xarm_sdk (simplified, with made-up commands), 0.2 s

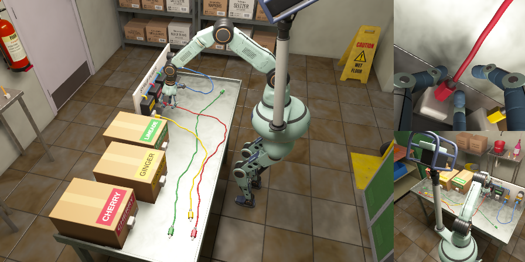R 548 184 60, 9 9 -99, -26 96 6, 40, tips 0 -28 147, 25 14 146, -24 14 147. Base. Camera -135 1392 1154, 28 -67 -69, -93 -38 0
arm.set_servo_cartesian([547.9, 183.7, 60.0, 176.5, 6.2, -165.0])
arm.set_gripper_position(241)
arm.move_thumb(0.0, -27.7, 146.8)
arm.move_index(24.7, 14.1, 146.2)
arm.move_middle(-24.4, 14.2, 146.6)
base.move(0.0, 0.0, 0.0)

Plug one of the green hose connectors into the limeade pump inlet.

arm.set_servo_cartesian([546.9, 183.4, 61.0, 176.5, 6.2, -165.0])
arm.set_gripper_position(215)
arm.move_thumb(0.0, -25.5, 146.8)
arm.move_index(21.6, 13.1, 146.2)
arm.move_middle(-22.3, 13.0, 146.6)
base.move(0.2, 0.0, 0.0)
